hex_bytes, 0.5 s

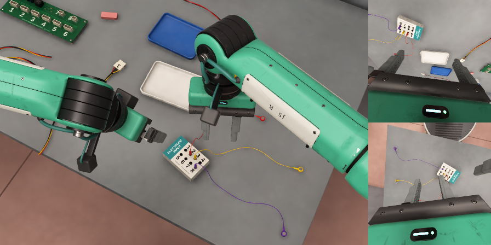R 48 747 322, 0 96 -29, -100 3 9, 40. L -115 773 357, 22 93 28, -84 4 54, 110. Camera 956, -2 91 42, 100 3 0

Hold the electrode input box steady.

455AB9AA786AA1D641A25A1C502B9A89A5709B2000
